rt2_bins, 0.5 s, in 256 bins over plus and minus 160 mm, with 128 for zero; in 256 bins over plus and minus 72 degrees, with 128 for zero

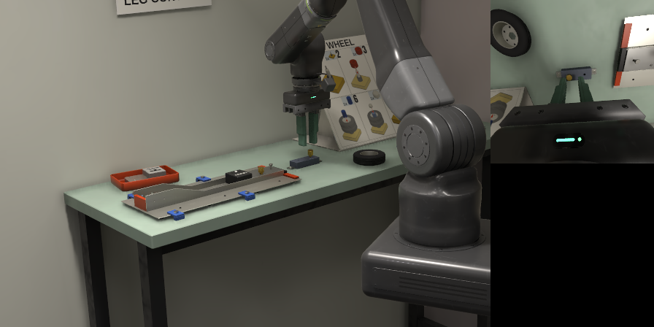R 466 -339 62, 0 0 -100, 44 90 0, 22. Camera -296 1410 535, 45 -85 -27, -89 -46 -5

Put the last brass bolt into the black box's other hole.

0 127 122 124 128 128 151 203
